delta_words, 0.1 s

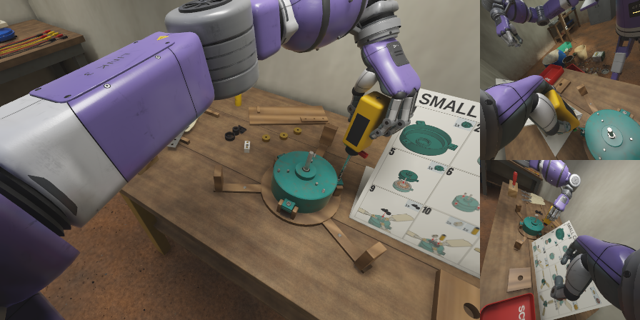R 478 169 55, 0 100 0, -34 0 94, 16, tips 17 25 106, 17 69 108, 6 44 74, -10 40 66. L 236 269 343, -4 100 -5, -51 2 86, 36, tips 16 -19 125, 22 -70 126, 4 -70 125, -12 -66 122. Base. Head 32 47. Camera 491, 0 73 68, 100 0 0

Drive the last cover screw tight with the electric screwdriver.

R right 1 open 1t500500500i500500500m500500500r500500500 L up 8 near 1 ccw 4 close 15t502471492i499516496m500508498r500503499 B500500500
